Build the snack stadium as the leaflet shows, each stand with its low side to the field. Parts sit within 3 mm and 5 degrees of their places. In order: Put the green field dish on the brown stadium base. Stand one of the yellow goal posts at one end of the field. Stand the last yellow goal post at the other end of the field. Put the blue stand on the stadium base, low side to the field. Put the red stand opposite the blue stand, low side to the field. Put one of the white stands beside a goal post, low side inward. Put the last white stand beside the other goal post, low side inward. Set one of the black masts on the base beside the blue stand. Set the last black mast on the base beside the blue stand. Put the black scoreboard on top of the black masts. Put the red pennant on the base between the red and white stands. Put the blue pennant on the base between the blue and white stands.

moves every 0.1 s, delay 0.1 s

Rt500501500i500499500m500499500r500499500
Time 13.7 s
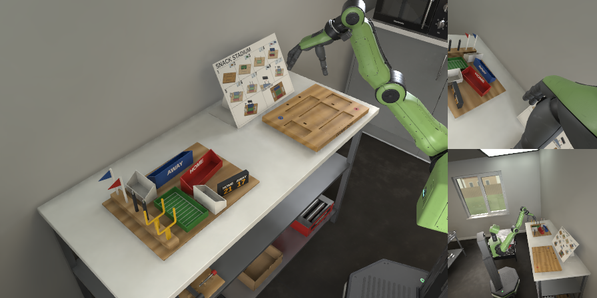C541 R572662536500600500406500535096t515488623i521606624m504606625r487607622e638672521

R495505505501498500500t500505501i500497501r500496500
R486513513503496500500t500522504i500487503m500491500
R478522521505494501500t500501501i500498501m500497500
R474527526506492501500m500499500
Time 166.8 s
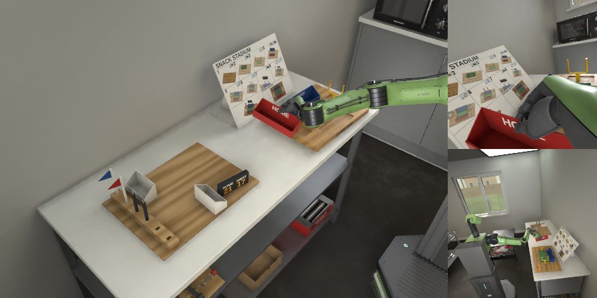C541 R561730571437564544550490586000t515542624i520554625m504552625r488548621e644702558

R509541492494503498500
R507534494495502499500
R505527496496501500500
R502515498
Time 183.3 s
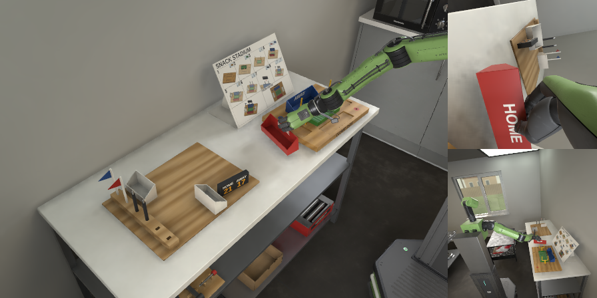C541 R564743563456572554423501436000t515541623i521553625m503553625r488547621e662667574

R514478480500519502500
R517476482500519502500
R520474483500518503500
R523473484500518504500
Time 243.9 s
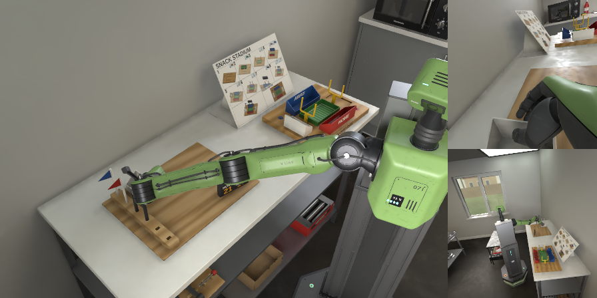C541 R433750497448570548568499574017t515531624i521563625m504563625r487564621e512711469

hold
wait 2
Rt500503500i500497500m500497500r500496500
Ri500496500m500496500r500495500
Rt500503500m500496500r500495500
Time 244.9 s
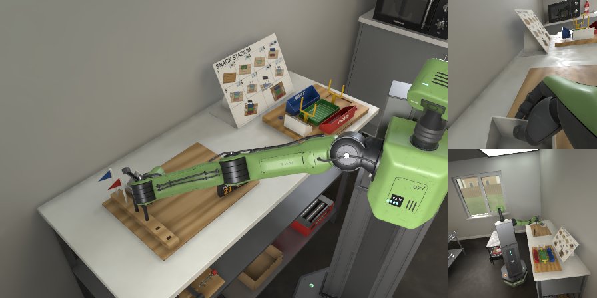C541 R433750497448571548568499574006t515536624i521557625m504557625r487555622e512712469

Rt500503500i500496500m500496500
Rt500504500i500495500m500496500r500499500
Rt501507497i500496498m500499499r501498499
Rt503523490i499489494m500496497r501496498
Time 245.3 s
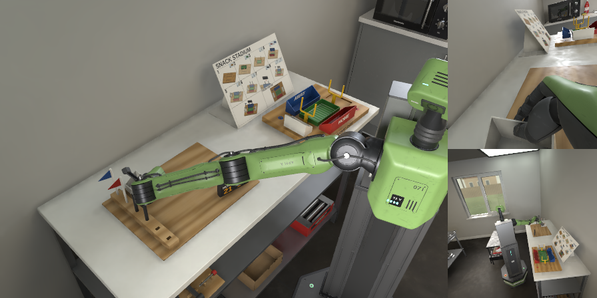C541 R433750497448570548568499574000t515537625i521553626m504553625r487552622e512712469

Rt505536480i498481489m501491494r501495498
R500499500t506537478i498478488m501490494r501495498
R500493500m500490494
R500486500t505536479m500490495r501495498
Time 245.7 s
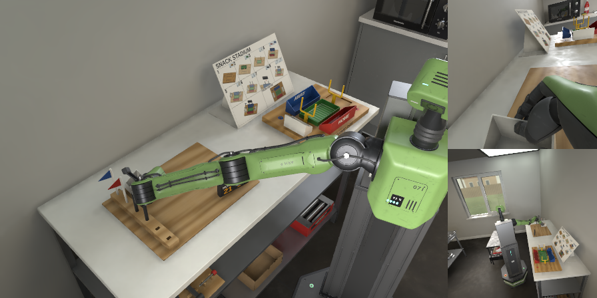C541 R433750497448571548568499574000t516541623i521553625m505552624r488551621e512712469

R499479500i498477488
R498472501501499500500
R494462503503497501500
R491455505505494501500
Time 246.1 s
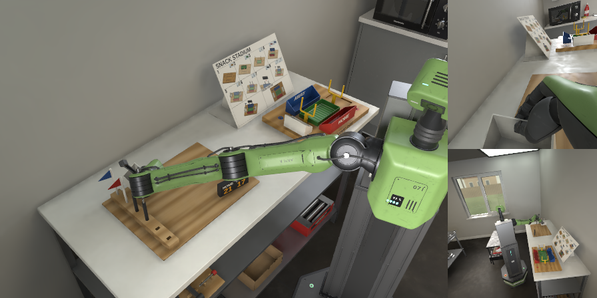C541 R432740497448570549567498574000t516541623i521553625m506552624r488550621e511708471

R490450504507492502500
R491449501508491502500
R492449494508489502500
R493453487508488501500
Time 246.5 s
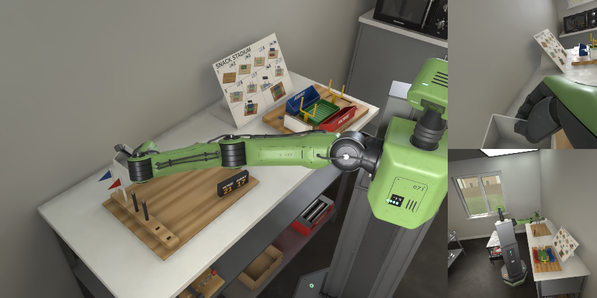C541 R428719498440564549558492581000t516541623i521553625m506552624r488550621e511701477

R494462475507485501500
R496474464505484501500
R498486455503483500500
R500495452502482500500
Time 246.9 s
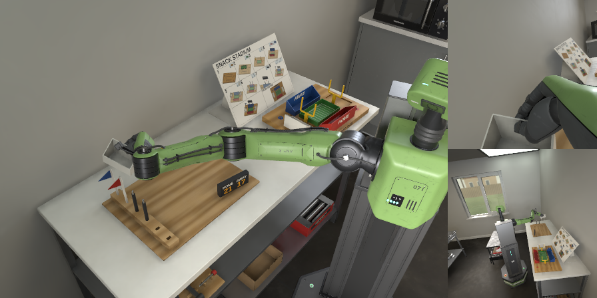C541 R426705486430559540539485591000t516541623i521553625m506552624r488550621e511696481

R503501450501482500500
R506503450500482500500
R509503450500482500500
R512503450500482500500
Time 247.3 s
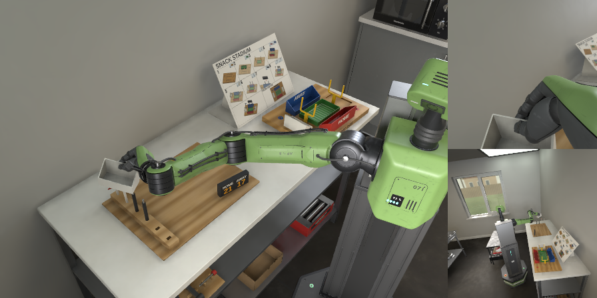C541 R427705464422559521514483598000t516541623i521553625m506552624r488550621e511699480

R515502451500482500500
R518501453500482500500
R521501454500482500500
R524501455499482500500
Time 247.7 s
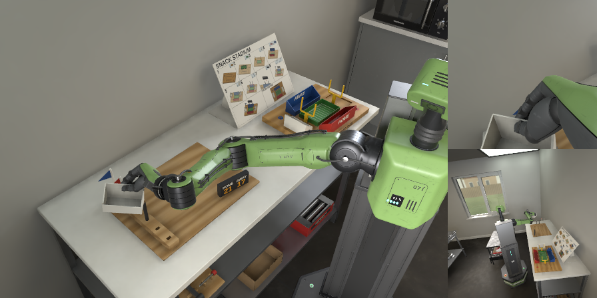C541 R434706443419559500488483598000t516541623i521553625m506552624r488550621e512704479

R527501456499482500500
R528500459499483501500
R527499465499485501500t504535480i498476487r500496498
R524498472499487501500
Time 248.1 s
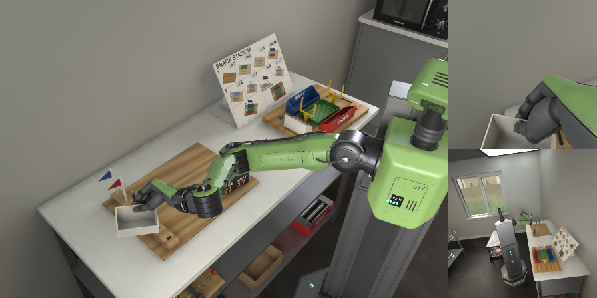C541 R445707425421558480464483592000t516541623i521553625m506552624r488550621e513708477

R515499483500492500500
R505500494500497500500
hold
hold
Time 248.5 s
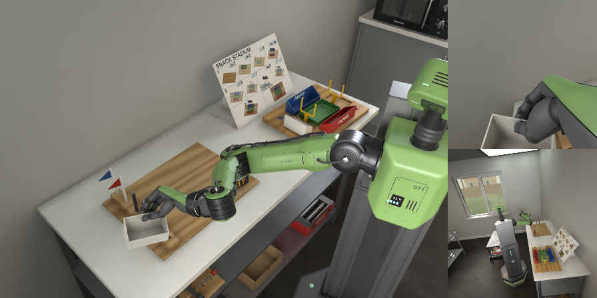C541 R451706419423557472456483588000t516541623i522553625m506552624r488550621e513711477

hold
hold
R501499500
R501499500
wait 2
B500500497
B500500488
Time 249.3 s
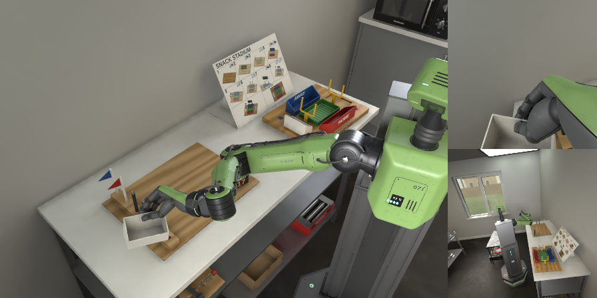C541 R451706419423557472456483588000t516541623i522553625m506552624r488550621e513711477

B500500474
B500500460
R500499502 B500500448
B500500439
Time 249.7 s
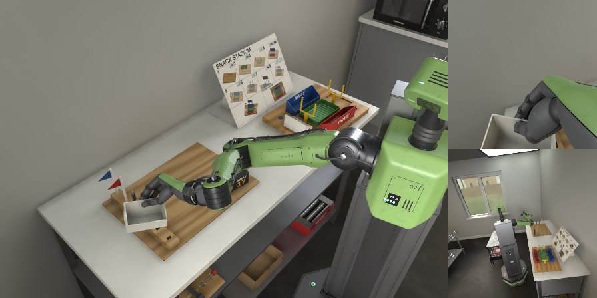C541 R448706435421557479463483592000t516541623i522553625m506552624r488550621e515711485

B500500431
R501500500500500500500 B500500426
B500500423
R501499501 B500500423
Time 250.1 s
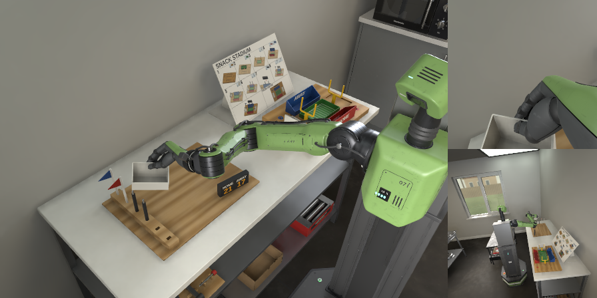C541 R449706474418557496483483597000t516541623i522553625m506552624r488550621e524710508

B500500425
B500500430
B500500436
B500500446
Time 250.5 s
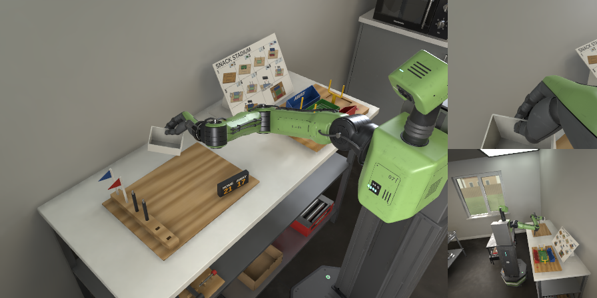C541 R458706515419557514505483598000t516541623i522553625m506552624r488550621e539710532

R500500498 B500500457
B500500470
B500500483
R500499499 B498500493
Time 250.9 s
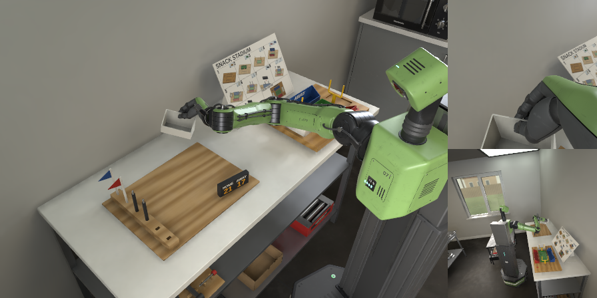C541 R466706535421557523516483597000t516541623i522553625m506552624r488550621e550711544

R500499498t503535480r501495498 B492500492
B482500484
B470501473
R504498503 B460501465
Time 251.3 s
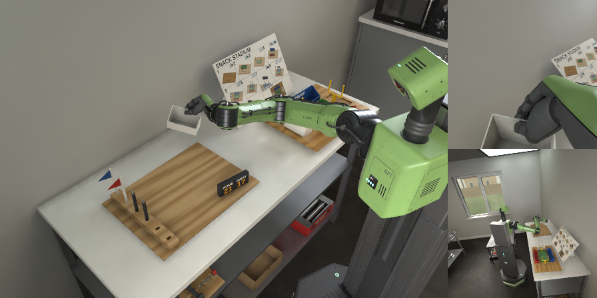C541 R473707542422558526519483597000t516541623i522553625m506552624r488549621e556711548

B451502458
B444502451
B438503445
R502498500 B434504442
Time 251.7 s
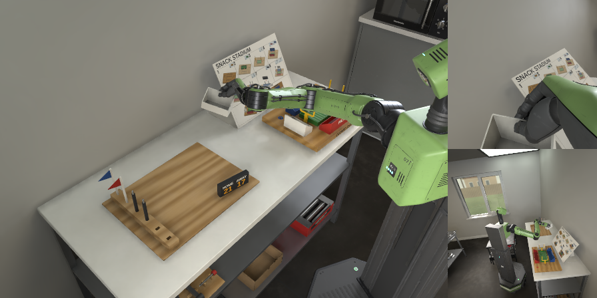C541 R506706573426558536532483593000t516541623i522553625m506552624r488549621e587710566

B431504439
B431504440
B432504441
B435504443
